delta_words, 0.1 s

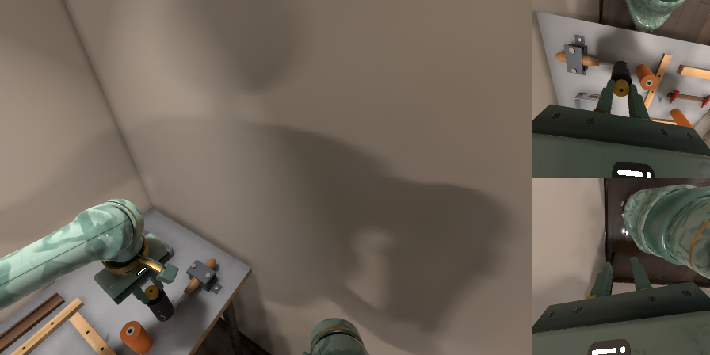R 105 646 110, 0 100 1, -27 1 -96, 33. L -236 521 238, -1 100 0, -59 0 -81, 24. Base. Camera 1519, 0 66 75, 100 0 0

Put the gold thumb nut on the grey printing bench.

R right 0 L up 1 ccw 6 close 24 B500500500
